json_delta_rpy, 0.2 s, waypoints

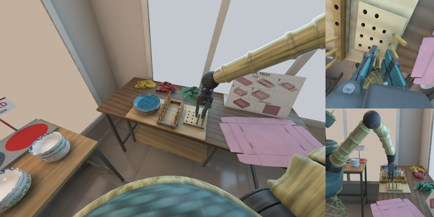R 560 -339 119, 0 -1 -100, -52 -85 1, 22. Base. Head -11 43. Camera 131 -16 610, 72 -14 -68, -19 -98 0

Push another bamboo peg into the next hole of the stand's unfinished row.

{"arm": {"position": {"x": 0.1, "y": -0.4, "z": -0.2}, "rotation": {"roll": 0.4, "pitch": -0.1, "yaw": 0.4}, "grip": 0.00}, "base": {"forward": 0.3, "left": 0.0, "turn_left": 0.1}, "head": {"pan": 0.2, "tilt": -0.1}}
